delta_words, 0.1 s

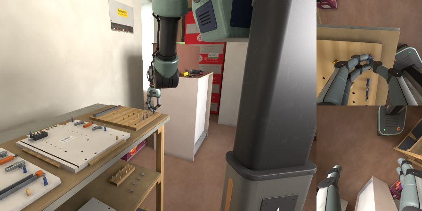R 602 113 924, 0 100 0, -99 0 -16, 126, tips 0 -75 146, 12 74 147, -12 74 147. L -30 331 1022, -5 99 10, 88 9 -46, 0, tips 0 5 145, 12 -10 147, -12 -4 145. Base. Camera 393, 0 29 96, 100 0 0

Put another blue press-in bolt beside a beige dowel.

R right 0 tipaway 0 L left 5 up 17 near 12t500498499i500505498m500499501 B500500500
